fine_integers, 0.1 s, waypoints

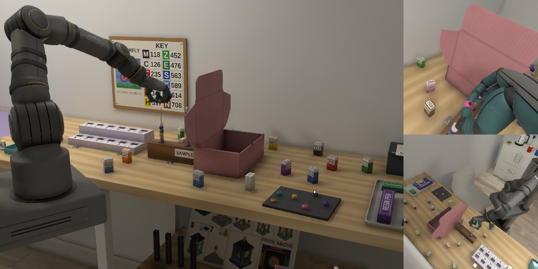R 517 252 190, 31 29 -91, 67 -74 0, 4, tips 15 27 90, 16 48 92, 5 38 53. Base. Camera -170 -1005 498, 54 80 -28, 83 -56 -1
51749,25162,18999,-27254,-10523,-6024,376,1477,2672,9043,1551,4817,9175,528,3798,5251,0,0,0

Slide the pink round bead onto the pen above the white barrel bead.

51907,25500,18138,-27154,-10675,-6060,27,1477,3125,8883,1631,4341,8948,528,3800,5243,-12,0,0
